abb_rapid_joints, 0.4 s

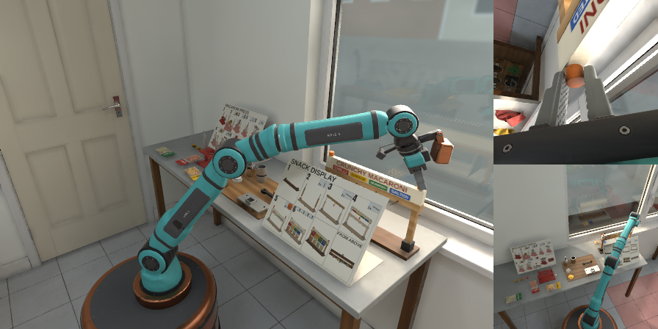R joints 31 32 46 0 77 0, 900 -499 273, 36 -21 -91, 51 86 0, 19. Base. Camera 98 -1203 779, 27 87 -42, 95 -31 -2
MoveAbsJ [30.8,31.8,45.9,0.2,77.1,0.0], vmax, fine, tool0;
g_MoveTo 18.8;
Set_base [0.0,0.0,0.0];

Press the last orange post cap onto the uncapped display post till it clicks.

MoveAbsJ [30.8,31.5,47.1,0.2,76.1,0.0], vmax, fine, tool0;
g_MoveTo 0.2;
